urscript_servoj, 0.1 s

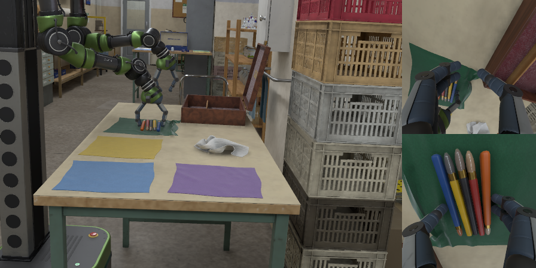R joints -37 -1 79 -30 -48 -130, 442 -4 869, 0 0 -100, -100 -2 0, 80, tips 0 -49 146, 12 48 146, -12 49 147. L joints -9 -7 106 -17 -63 -153, 480 185 991, 0 0 -100, 97 26 0, 30, tips 0 24 146, 12 -23 147, -12 -23 147. Torso joints 834. Base. Camera 666 -1804 1286, -1 97 -25, 100 2 5
servoj([-0.6385, -0.0101, 1.3711, -0.5271, -0.8329, -2.2667]) # right
rq_move(93) # right
set_thumb([0.000, -0.049, 0.146]) # right
set_index([0.012, 0.048, 0.146]) # right
set_middle([-0.012, 0.049, 0.147]) # right
servoj([-0.1629, -0.1257, 1.8518, -0.3023, -1.0916, -2.6637]) # left
rq_move(194) # left
set_thumb([0.000, 0.024, 0.146]) # left
set_index([0.012, -0.023, 0.147]) # left
set_middle([-0.012, -0.023, 0.147]) # left
set_torso([0.834])
set_base([0.000, 0.000, 0.0000])

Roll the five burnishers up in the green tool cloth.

servoj([-0.6371, -0.0078, 1.3671, -0.5311, -0.8357, -2.2582]) # right
rq_move(99) # right
set_thumb([0.000, -0.046, 0.146]) # right
set_index([0.012, 0.047, 0.146]) # right
set_middle([-0.012, 0.047, 0.147]) # right
set_base([0.000, 0.000, 0.0001])
